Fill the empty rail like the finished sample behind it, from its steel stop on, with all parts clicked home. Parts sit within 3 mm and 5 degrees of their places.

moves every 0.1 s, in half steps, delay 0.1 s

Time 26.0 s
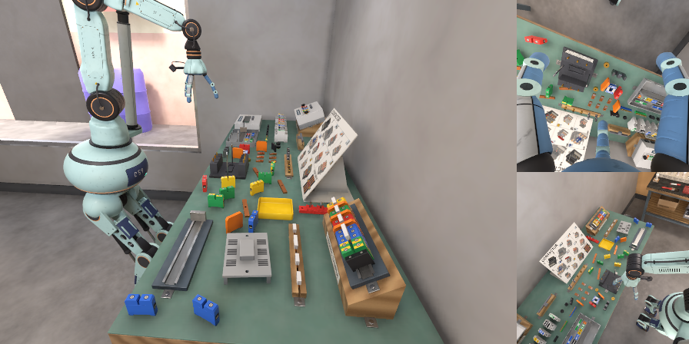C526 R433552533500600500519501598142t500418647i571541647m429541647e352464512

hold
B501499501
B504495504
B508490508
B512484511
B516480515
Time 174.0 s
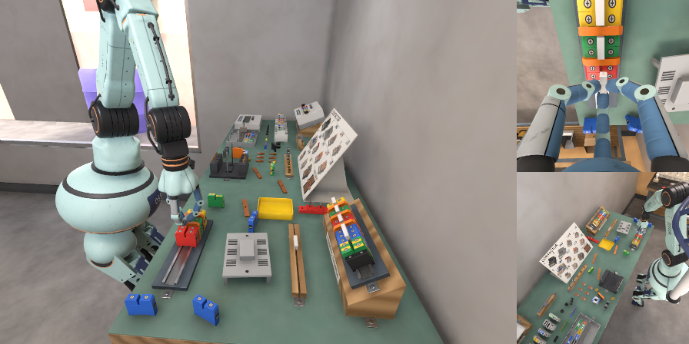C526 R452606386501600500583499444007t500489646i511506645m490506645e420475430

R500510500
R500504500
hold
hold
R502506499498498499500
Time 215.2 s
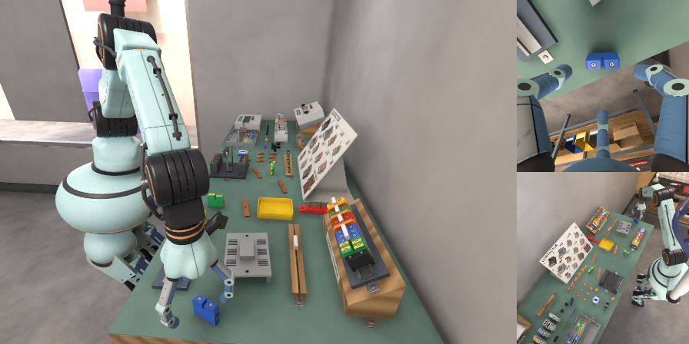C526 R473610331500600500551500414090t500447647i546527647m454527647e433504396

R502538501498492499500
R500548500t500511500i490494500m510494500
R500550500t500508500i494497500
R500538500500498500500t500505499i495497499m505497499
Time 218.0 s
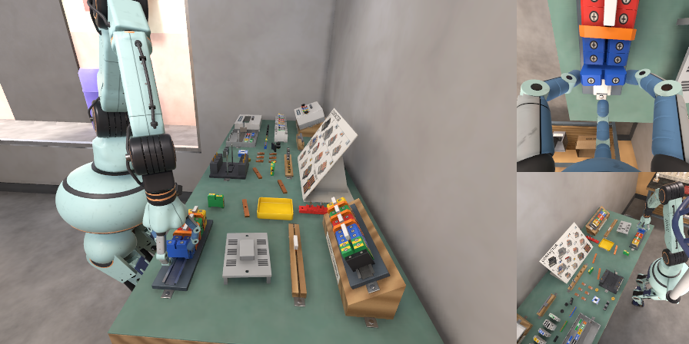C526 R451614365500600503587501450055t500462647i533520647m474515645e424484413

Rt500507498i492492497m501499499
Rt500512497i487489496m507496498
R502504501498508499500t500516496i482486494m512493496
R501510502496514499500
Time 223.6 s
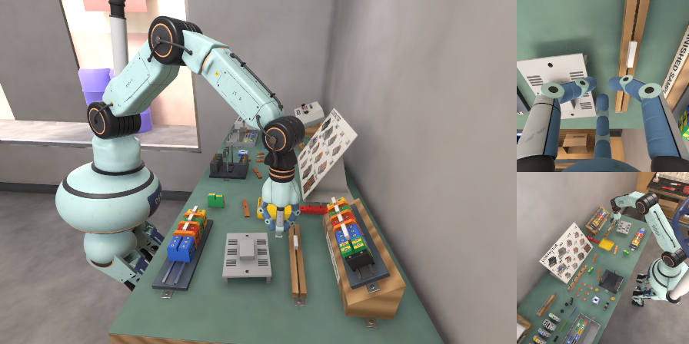C526 R520610383500600499584500445022t500481646i517509646m484509647e453505422

R554500515
R529500508
R510500503
hold
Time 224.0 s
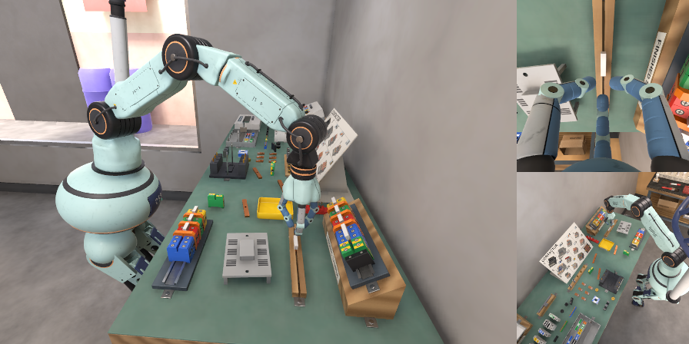C526 R528610385500600500584500445022t500481646i516510646m484509647e458510422

R500500500
hold
R500504500
R499520496
R498540493
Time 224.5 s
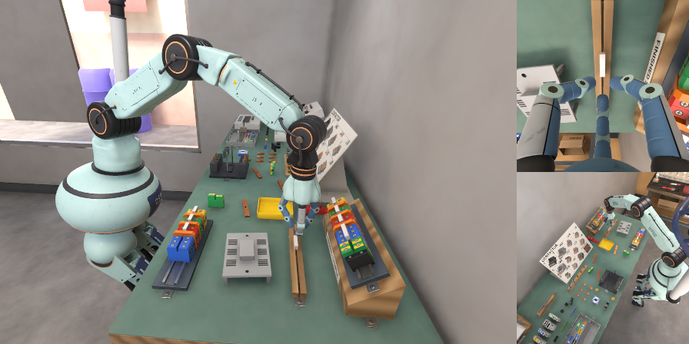C526 R528612385500600500584500445022t500481646i516510646m484509647e458511422

R499554496
R501556498
R500546500
R500530500
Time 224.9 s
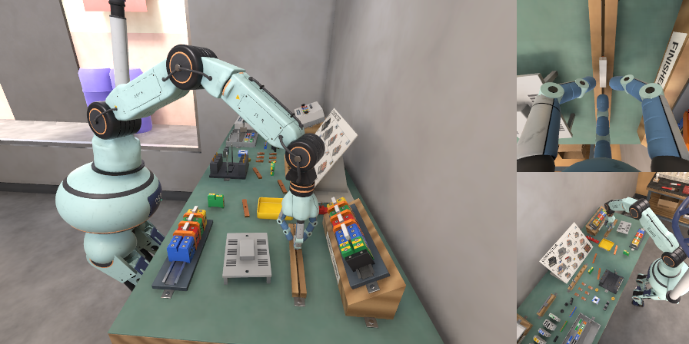C526 R528623384500600500584500445022t500481646i516510646m484509647e460517420

R500514500
R500504500
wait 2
Rt500504500i496498500m505497500
hold
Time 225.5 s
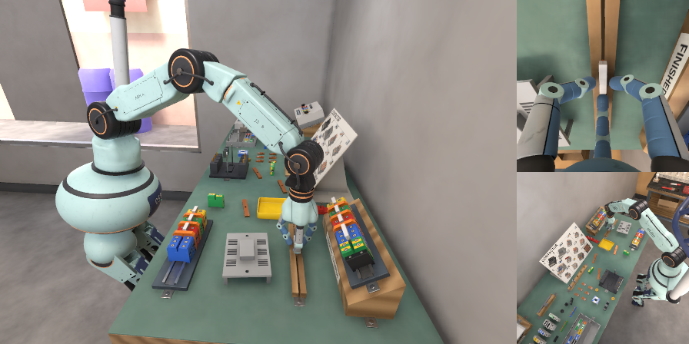C526 R527625384500600500584500445022t500481646i516510646m484509647e461518420

Rt500504500i496498500
Rt500504500i496497500m505497499
Rt500504500i496497500m505497499
Rt500504500i496497500m505497500
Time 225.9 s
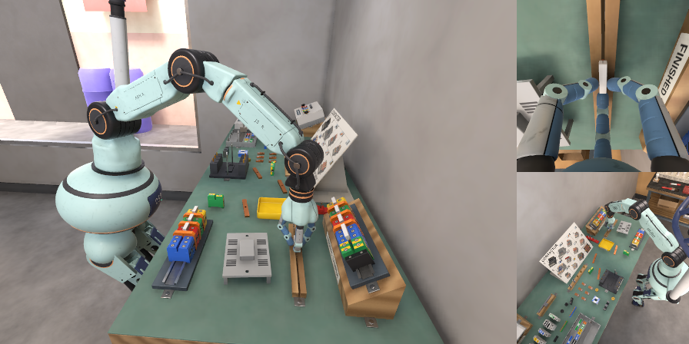C526 R527624384500600500584500445013t500485646i512507647m488506647e461518420

Rt500502499i496498498m504498498
Rt500508495i488493492m511494492
Rt500514492i482489487m518490487
Rt500515491i481489486m519490486
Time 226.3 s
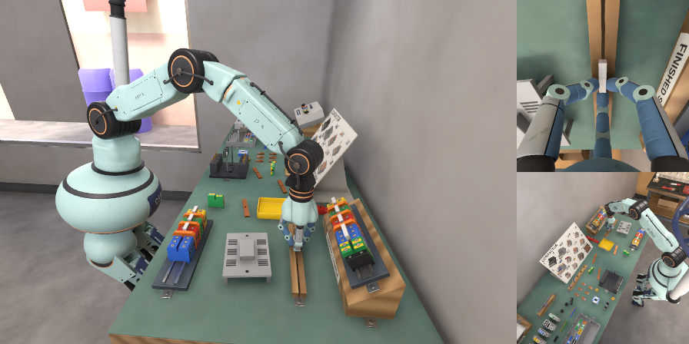C526 R527624384500600500584500445007t500487646i510506646m491505646e461518420

Ri482489487m517490488
Ri482489488
Rt500514493m517491489
Ri483489488
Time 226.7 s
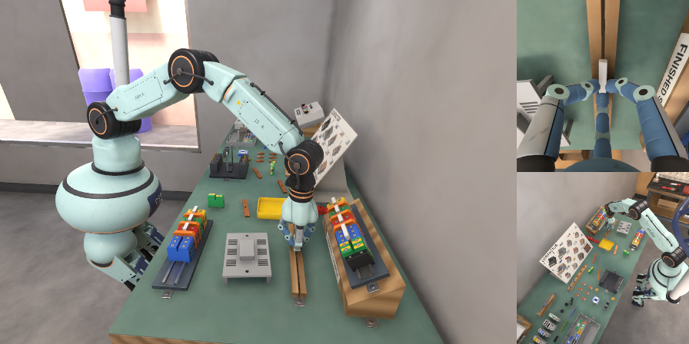C526 R527625384500600500584500445006t500488645i509506646m492504645e461518420

R500496500
R500488500
R500468500
R498444499
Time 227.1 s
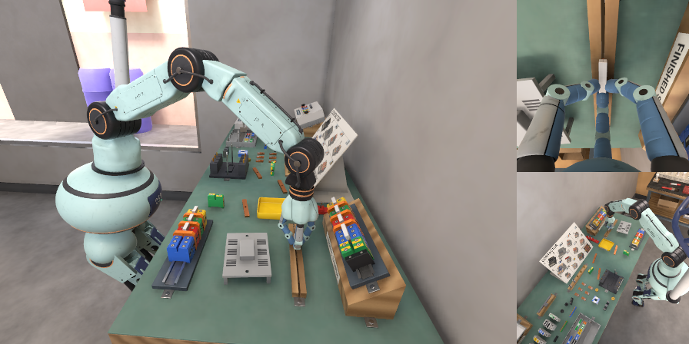C526 R528621384500600500584500445006t500488646i510506646m492504645e460516421

R486428498
R470428496
R446442491
R420464488
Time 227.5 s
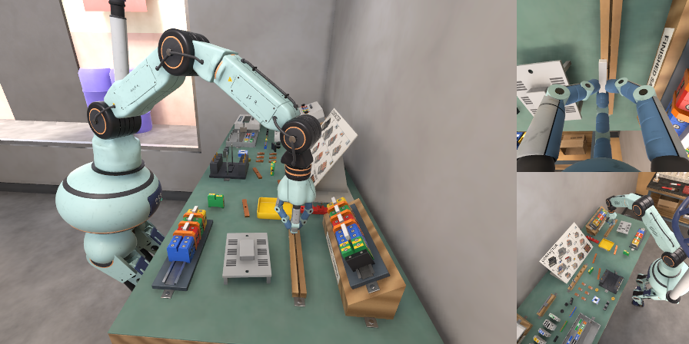C526 R521607383500600500584499445006t500488646i510506646m492504645e453504422

R403484483
R395496483
R393500482
R395500483
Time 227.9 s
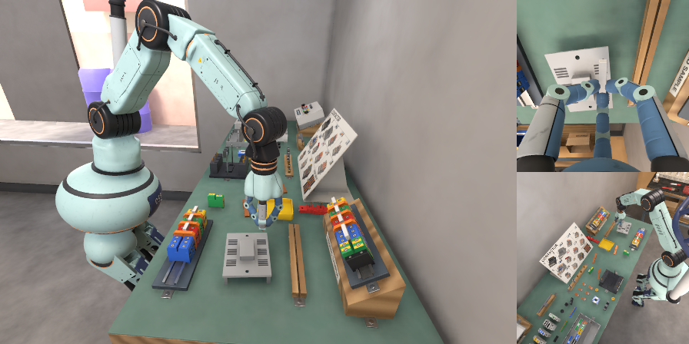C526 R502605380501600500584499445006t500488646i510506646m492504645e444494423

R395500481
R393502480
R395502483t500514492i483488488m516491490
R393500482
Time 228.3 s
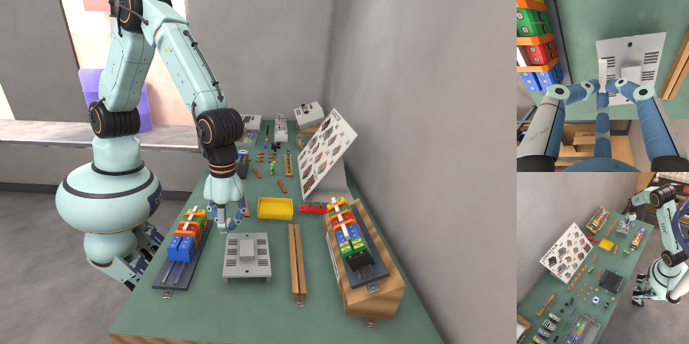C526 R476605376501600500584499445006t500488646i510506646m492504645e431483423

R397500483
R403500483
R419502485
R444506491
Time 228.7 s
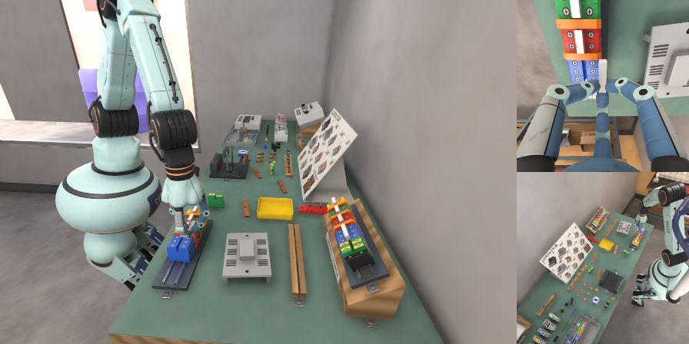C526 R455605372501600500584499445006t500488646i510506646m492504645e422478423

R473510494
R492514498
R498514499
hold
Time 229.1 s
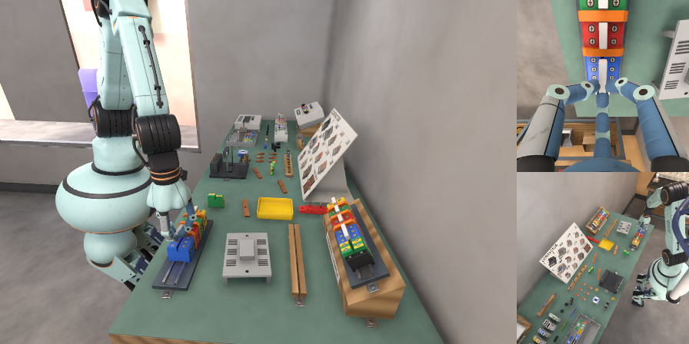C526 R451607372500600500584500445006t500488646i510506646m492504645e422479421

hold
Ri484487488
hold
R502504499
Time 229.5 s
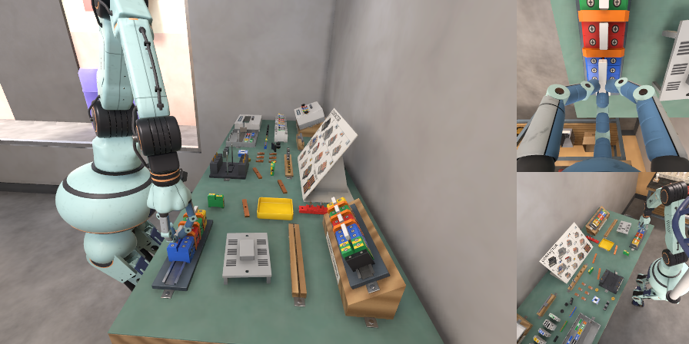C526 R451608372500600500584500445006t500488646i510505646m492504645e422479421

R503508497502498501500
R501514496
R501518496
R501518498
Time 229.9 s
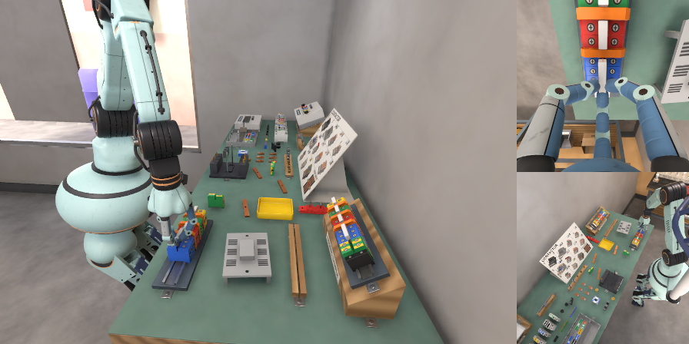C526 R452610371500600501584501446006t500488646i510505646m492504645e423480419

R500520500
R499516502
hold
hold
